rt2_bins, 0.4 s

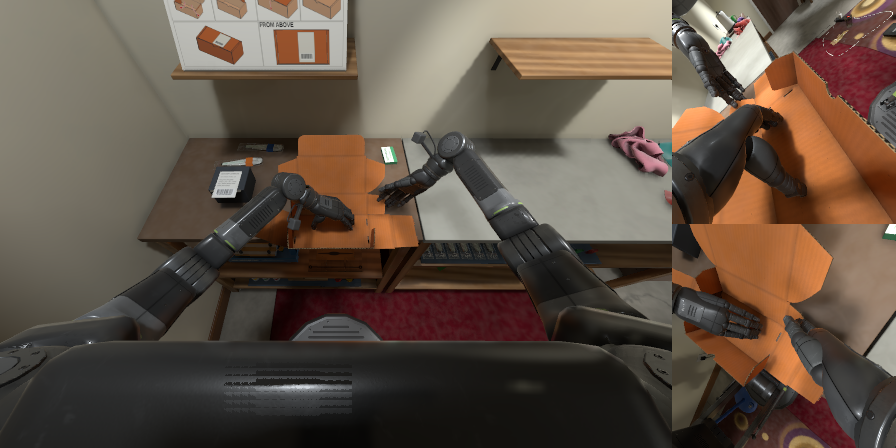R 444 -176 862, -76 45 -46, 62 31 -72, 29, tips 55 104 74, 28 143 98, -3 154 101, -18 145 97, -40 124 84. L 438 10 775, 2 -4 -100, 0 100 -4, 96, tips 15 14 121, 21 -106 124, 4 -106 125, -12 -107 121, -27 -103 103. Base. Head 0 58. Camera 64 -3 1411, 52 0 -86, 0 -100 0

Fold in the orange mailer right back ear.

0 117 129 131 128 128 128 174 128 128 128 128 129 126 133 130 124 128 128 128 128 128 128 128 128 128 128 128 128 14 128 128 128 128 128 128 128 128 128 128 128 128 128 128 128 128 128 128 128 128
